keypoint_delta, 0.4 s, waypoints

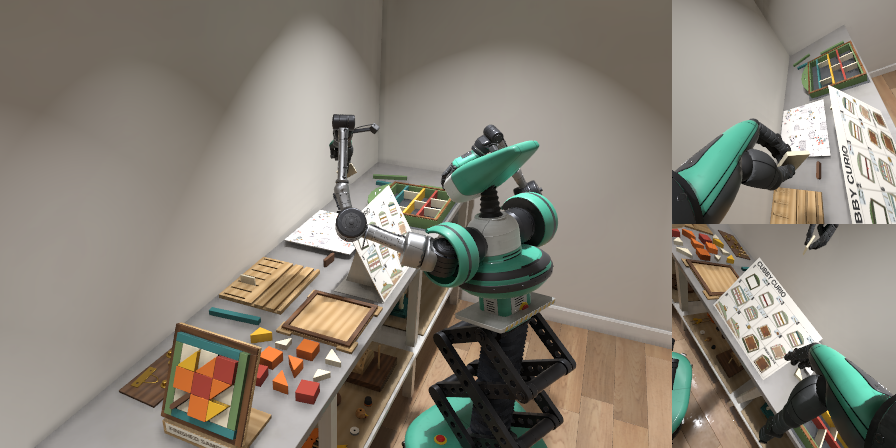R 464 783 1950, 1 100 -1, -100 1 1, 96, tips 15 -12 123, 21 106 124, 4 106 125, -13 107 122, -28 104 102. L 32 671 1832, -1 100 0, 4 0 -100, 3, tips 16 -37 125, 24 -54 126, 6 -55 125, -10 -42 58, -22 -41 52. Base. Camera 1089, 0 43 90, 100 0 0

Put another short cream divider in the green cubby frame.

R500500500499499500499499499t500500500i500500500m500500500r500500500l500500500 L501500499497500506498500497t501492498i499506498m500505498r500499499l501500499 B502489500
